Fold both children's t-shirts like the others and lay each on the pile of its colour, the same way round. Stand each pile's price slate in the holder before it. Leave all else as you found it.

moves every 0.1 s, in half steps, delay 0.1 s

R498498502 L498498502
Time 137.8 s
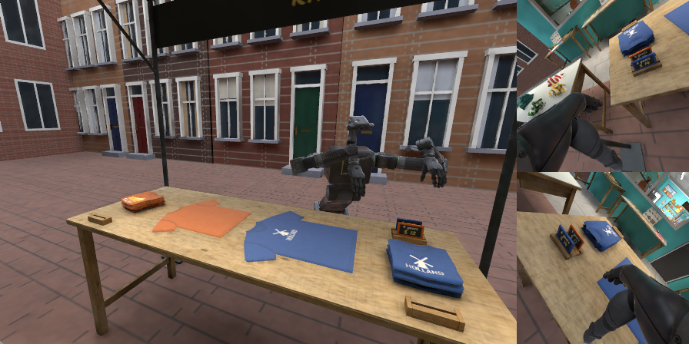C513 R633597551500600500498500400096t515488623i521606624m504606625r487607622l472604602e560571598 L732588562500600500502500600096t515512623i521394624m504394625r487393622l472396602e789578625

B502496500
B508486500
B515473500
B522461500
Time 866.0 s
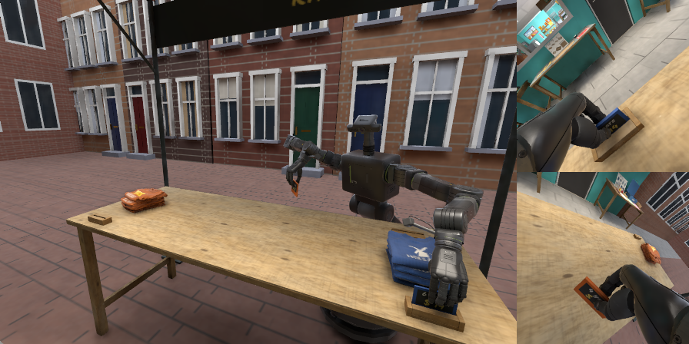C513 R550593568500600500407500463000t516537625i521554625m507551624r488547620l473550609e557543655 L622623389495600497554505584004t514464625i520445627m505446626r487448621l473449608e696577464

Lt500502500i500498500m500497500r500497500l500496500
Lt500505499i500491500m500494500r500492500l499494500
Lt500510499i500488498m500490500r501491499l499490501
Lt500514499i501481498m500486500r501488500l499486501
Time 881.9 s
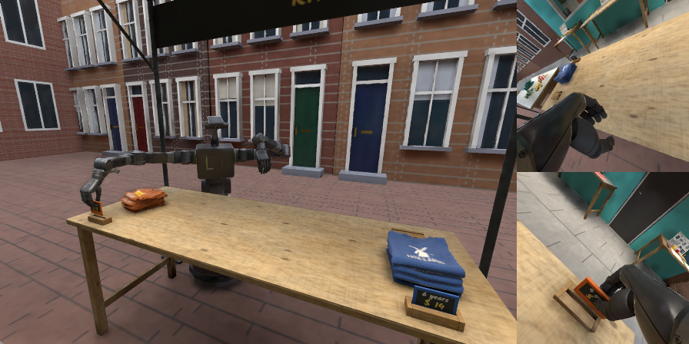C513 R284614542501600499478500402000t515537624i521554625m504551624r488548620l473550609e293568645 L503586621500600500471500596037t515479624i521428625m504427625r487427622l473425610e548565699

R511506506498496500500
R509504505500496500500
hold
hold
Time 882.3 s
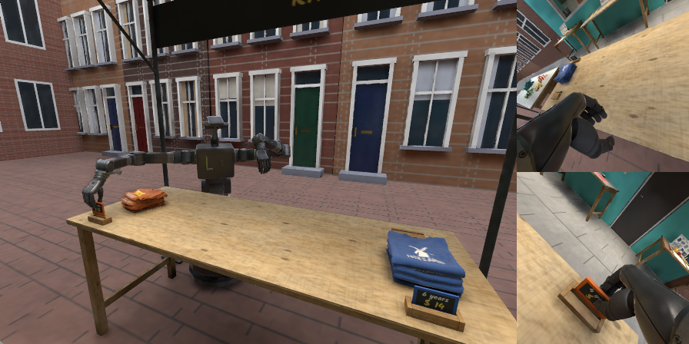C513 R285616543501600499481499402000t515537624i521554625m504551624r488548620l473550609e292569645 L503586621500600500471500596037t515479624i521428625m504427625r487427622l473425610e548565699

hold
R502498502
R502502500498500500500
R502504500
R502504502
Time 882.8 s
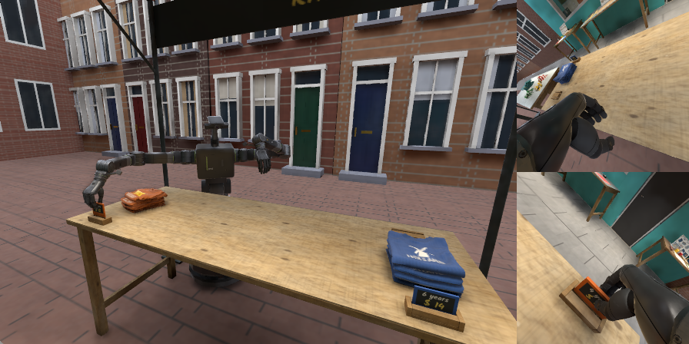C513 R285617543501600498481499402000t515537624i521554625m504551624r488548620l473550609e292569646 L503586621500600500471500596037t515479624i521428625m504427625r487427622l473425610e548565699

R502502502
R502502502
hold
R502500502
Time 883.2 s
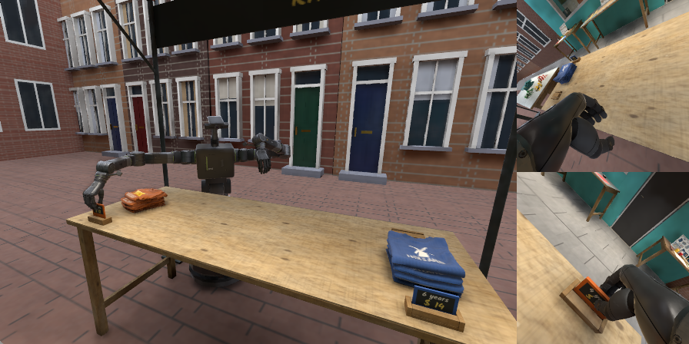C513 R285618543502600498481499402000t515537624i521554625m504551624r488548620l473550609e292569646 L503586621500600500471500596037t515479624i521428625m504427625r487427622l473425610e548565699

R500502502
R500502502
R502502502
R502502502
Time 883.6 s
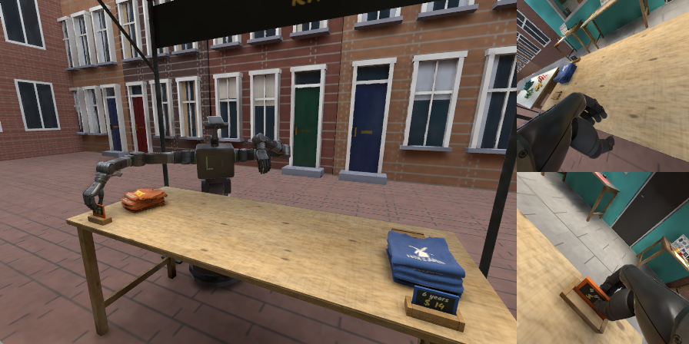C513 R285619542502600498481499402000t515537624i521554625m504551624r488548620l473550609e292570646 L503586621500600500471500596037t515479624i521428625m504427625r487427622l473425610e548565699

R502504502
R502504502
R502506502
R502506502
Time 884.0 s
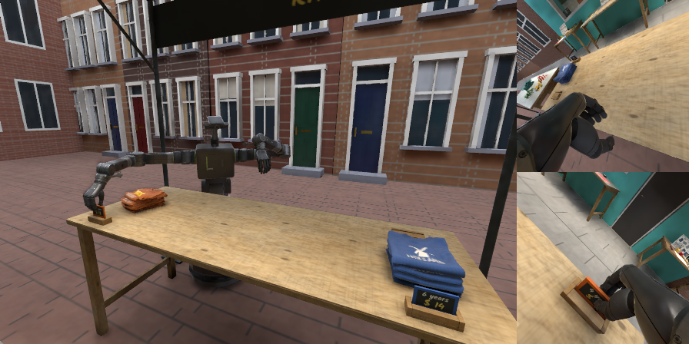C513 R285621543501600498481499402000t515537624i521554625m504551624r488548620l473550609e292570645 L503586621500600500471500596037t515479624i521428625m504427625r487427622l473425610e548565699

R500504502
R502502502
R502502502
R502504502
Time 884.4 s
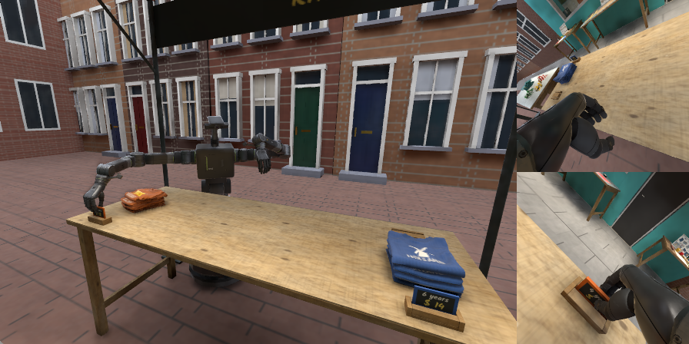C513 R285622543501600498481499402000t515537624i521554625m504551624r488548620l473550609e292570646 L503586621500600500471500596037t515479624i521428625m504427625r487427622l473425610e548565699

hold
R502502502
hold
R500496502
hold
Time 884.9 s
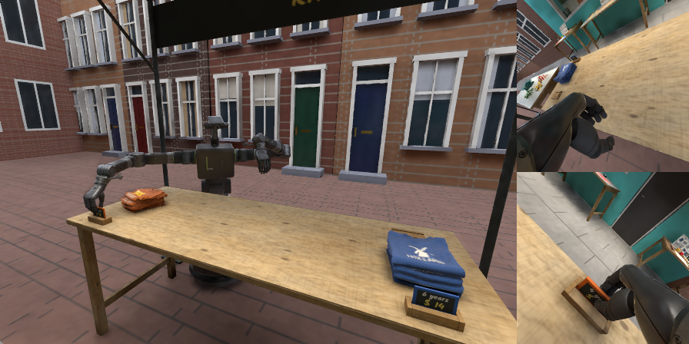C513 R285622543501600498481498402000t515537624i521554625m504551624r488548620l473550609e292571645 L504586621500600500471500596037t515479624i521428625m504427625r487427622l473425610e548565699

hold
R502498502
hold
hold
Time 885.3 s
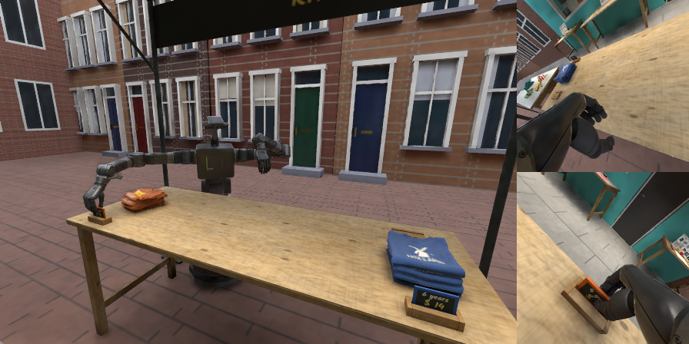C513 R285622542502600498481499402000t515537624i521554625m504551624r488548620l473550609e292571645 L503586621500600500471500596037t515479624i521428625m504427625r487427622l473425610e548565699

Rt497520492i500489496m500492496r500499500
Rt499509497i500495498m500496498
Rt500499500i499500500m501500500r500500499
Rt500499500i499501500m500501500r500501500l500501500
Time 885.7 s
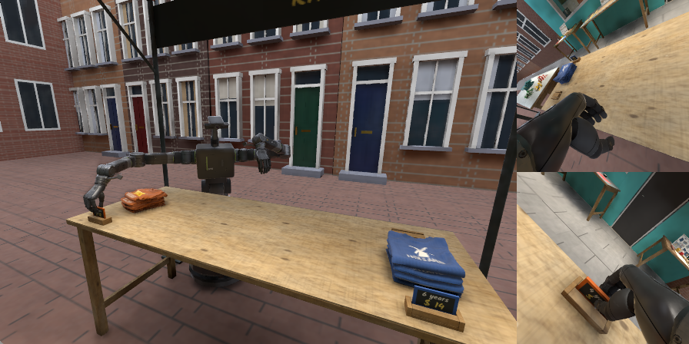C513 R285622542501600498481499402002t516536625i521555625m504551624r488548620l473550609e292571645 L503586621500600500471500596037t515479624i521428625m504427625r487427622l473425610e548565699

Rt500499500i500502500m500502500r500502500l500502500
Rt500499500i500503500m500503500r500503500l500503500
Rt500497500i500504500m500504500r500505500l500505500
Rt499491500i500510500m500512501r500511500l499515500
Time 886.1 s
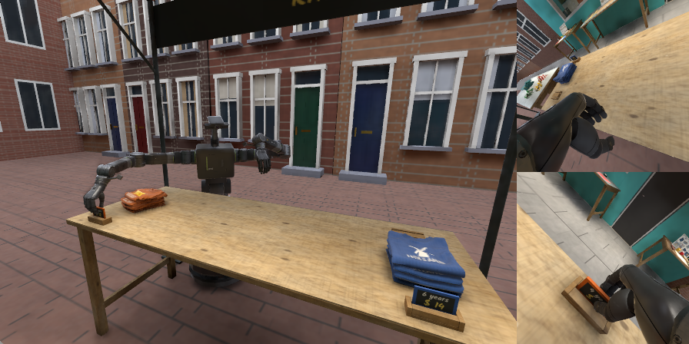C513 R285623542501600499481499402007t516534625i520558625m504554624r488551620l473553609e292571645 L503586621500600500471500596037t515479624i521428625m504427625r487427622l473425610e548565699

Rt499487500i500514500m500515501r500515501l499518501
Rm500515501r500518501
Rr500512501l500511500
Rr500508500
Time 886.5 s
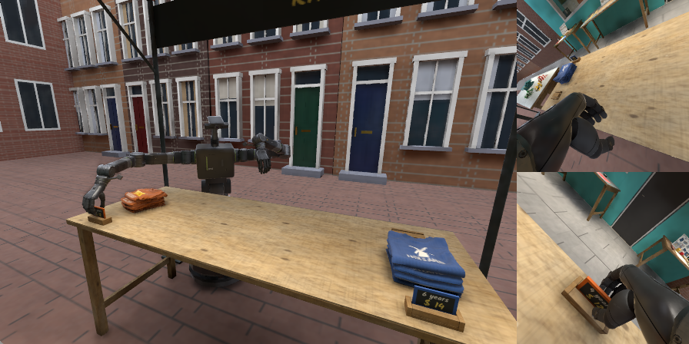C513 R285623542502600498481499402034t515522625i520571625m504571626r488570621l472571609e292571645 L503586621500600500471500596037t515479624i521428625m504427625r487427622l473425610e548565699

Ri501501500r500503500
hold
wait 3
R502492502
R502486502
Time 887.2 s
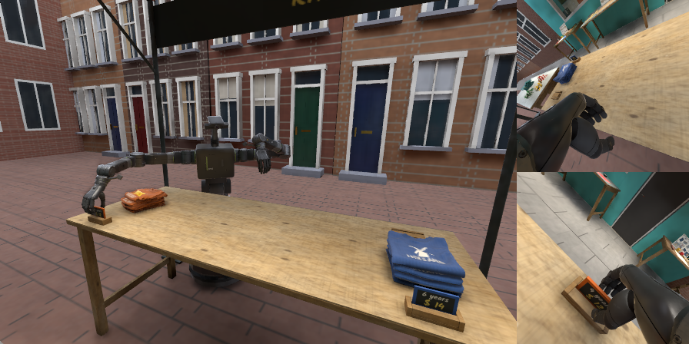C513 R285622542502600498481499402036t515521625i521572625m504572626r488573621l472575609e292571645 L503586621500600500471500596037t515479624i521428625m504427625r487427622l473425610e548565699

R502480502
R500476502
R500472502
R502468502
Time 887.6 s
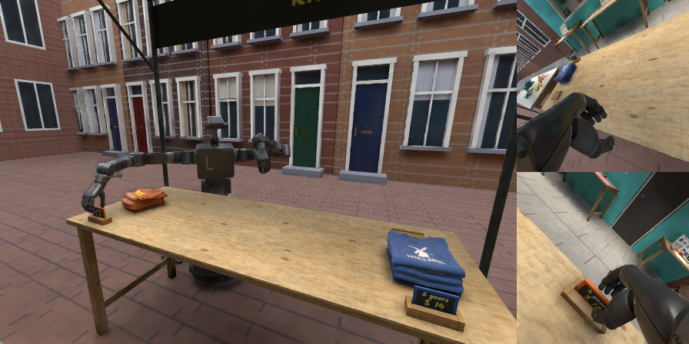C513 R285619543502600498481499402036t515521625i521572625m504572626r488573621l472575609e292570646 L503586621500600500471500596037t515479624i521428625m504427625r487427622l473425610e548565699

R502462502t500499500i500501500m500501500r500501500l500501500
R503458505t501500500i499500500l500501500
R505452509t500497500i500503500m500504500r500504500l500503500
R506444513t500500499i500501500m500501500r500501500l500500501
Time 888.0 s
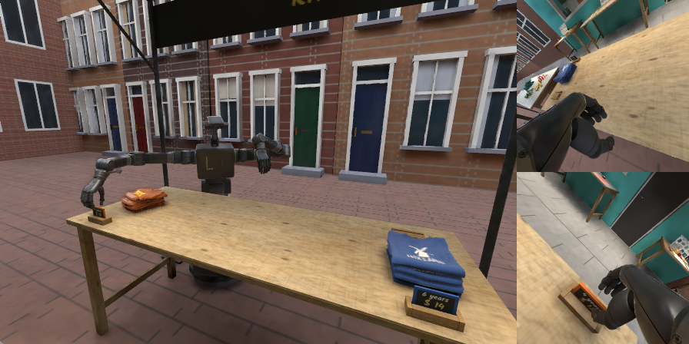C513 R285612543501600498481499402037t515521625i521573625m504573626r488574621l473576609e292568646 L503586621500600500471500596037t515479624i521428625m504427625r487427622l473425610e548565699

R507442521t500494500i500506500m500505500r500505500l500505500
R510442528t500499500i500501500m500500499r500500501l500501500
R511446540502502502500t500494500i500505500m500505500r500505500l500506500
R513448550t500499500i500501500m500501500r500501500l500501500
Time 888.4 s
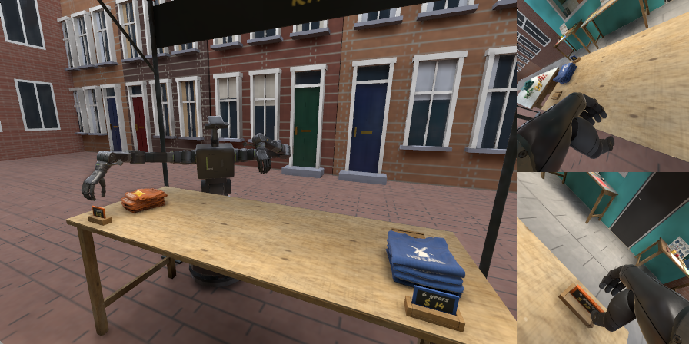C513 R287601547501600498481499402044t515517625i521577625m504576625r488577622l473579609e290566650 L503586621500600500471500596037t515479624i521428625m504427625r487427622l473425610e548565699

R513450564502502500500t500494500i500506500m500506500r500506500l500505500
R514452573502502500500t500499500i500501500m500501500r500501500l500504500
R515456577t500494500i500505500m500506500r500506500l500505500
R516462575502502500500t500491500i500508500m500509500r500509500l500505500
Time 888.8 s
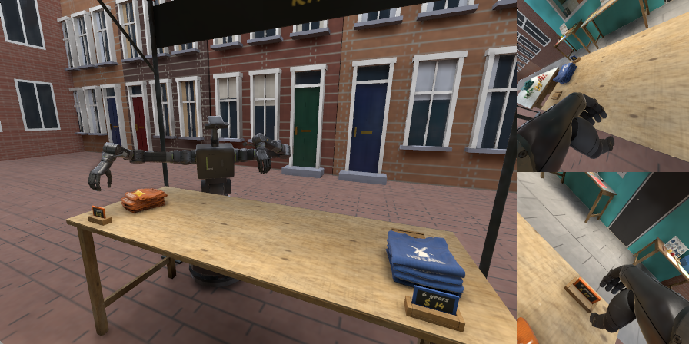C513 R290590562500600499479499402053t515513624i521581625m504581625r488581622l472586609e285568660 L503586621500600500471500596037t515479624i521428625m504427625r487427622l473425610e548565699

R516470573
R518474571502500500500
R518476571i500502500l500502499
R518476571
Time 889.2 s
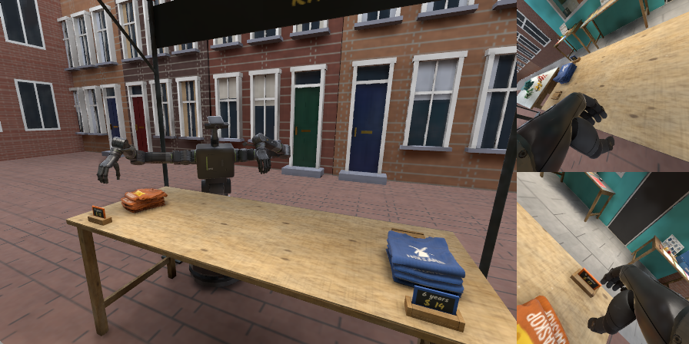C513 R292586575500600499478499402069t515505625i521589625m504589625r487590622l472589609e281572668 L503586621500600500471500596037t515479624i521428625m504427625r487427622l473425610e548565699

R519478569
R519482565l500501500
R518486561e494522527
R516488559e496522526
